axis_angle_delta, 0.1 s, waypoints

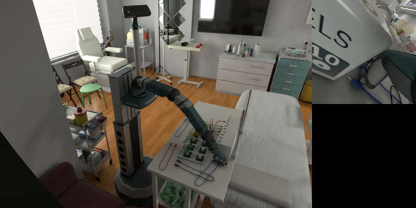R 784 -111 845, 0 0 -100, 99 -17 0, 1, tips 18 35 105, 19 58 107, 6 43 71. Base. Camera 936 -1193 1915, -45 74 -49, 86 50 -3

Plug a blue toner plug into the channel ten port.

position: 0.0 0.0 3.6; rotation: 0.42 -0.40 -0.82 1.0; gripper: 0.0; thumb: 0.0 0.4 -0.1; index: 0.0 -0.4 -0.1; middle: 0.0 0.0 -0.1
base: 0.0 0.0 0.1
